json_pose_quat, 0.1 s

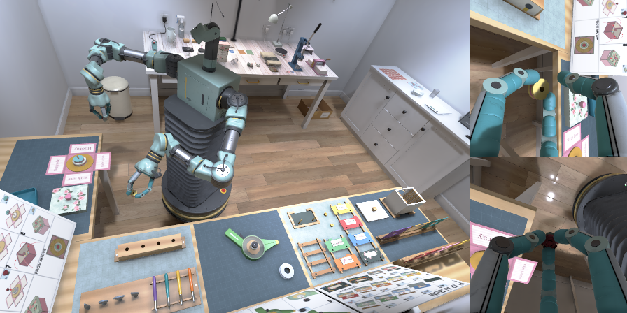R 429 -324 109, 0 0 -100, -71 70 0, 14, tips 0 -13 147, 14 8 146, -14 8 146. L 605 156 117, 80 14 -58, 57 10 81, 28, tips 0 22 147, 20 -11 147, -19 -10 146. Base. Camera 872 694 987, -62 -31 -72, -61 77 19
{"right": {"position": [0.429, -0.324, 0.109], "rotation": [0.000, 0.385, -0.923, 0.001], "gripper": 0.014, "thumb": [0.000, -0.013, 0.147], "index": [0.014, 0.008, 0.146], "middle": [-0.014, 0.008, 0.146]}, "left": {"position": [0.605, 0.156, 0.117], "rotation": [0.296, 0.574, 0.679, 0.350], "gripper": 0.028, "thumb": [0.000, 0.022, 0.147], "index": [0.020, -0.011, 0.147], "middle": [-0.019, -0.010, 0.146]}, "base": [0.000, 0.000, 0.000]}

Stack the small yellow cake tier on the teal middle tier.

{"right": {"position": [0.429, -0.324, 0.110], "gripper": 0.000, "thumb": [0.000, -0.005, 0.143], "index": [0.003, 0.003, 0.140], "middle": [-0.002, 0.002, 0.140]}, "left": {"position": [0.614, 0.068, 0.120], "rotation": [0.326, 0.634, 0.624, 0.321], "gripper": 0.013, "thumb": [0.000, 0.021, 0.146], "index": [0.013, -0.010, 0.144], "middle": [-0.012, -0.010, 0.144]}}
